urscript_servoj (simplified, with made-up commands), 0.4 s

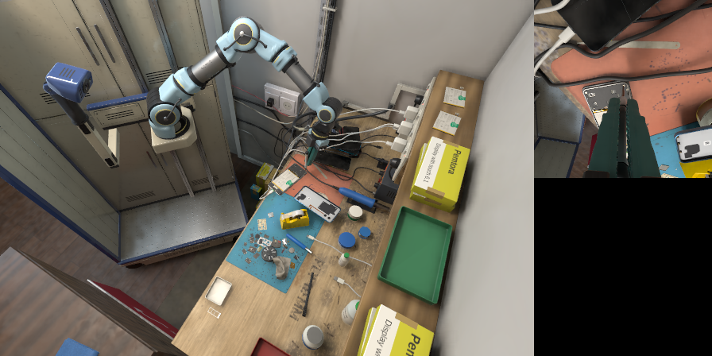R joints -1 52 -45 87 -153 -64 -58, 648 -410 73, -23 -4 -97, 17 -99 0, 7. Torso joints 588. Camera 317 -1052 970, 14 56 -82, 96 -28 -3
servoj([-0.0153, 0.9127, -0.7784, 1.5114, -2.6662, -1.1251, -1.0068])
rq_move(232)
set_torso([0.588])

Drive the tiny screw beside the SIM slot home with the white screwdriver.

servoj([0.0153, 0.9674, -0.8453, 1.4600, -2.5241, -1.2449, -0.6296])
rq_move(255)
